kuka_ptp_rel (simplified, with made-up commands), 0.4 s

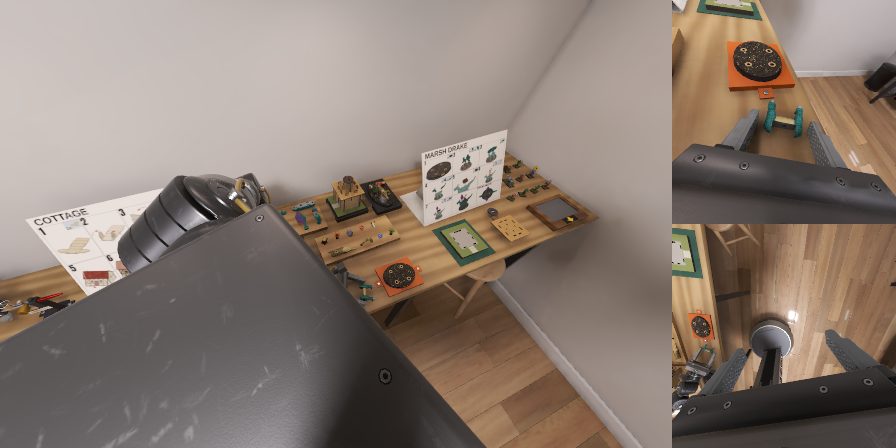R joints 131 33 -122 104 -75 30 156, 513 -280 449, 0 0 -100, 0 -100 0, 110. L joints 28 52 -115 105 46 -11 -139, 343 216 17, 65 -57 -51, -66 -75 0, 68. Torso joints 922. Base. Head 50 53. Camera 98 57 760, 39 47 -80, 77 -64 0

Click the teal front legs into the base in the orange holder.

L: GRIP(30.9)
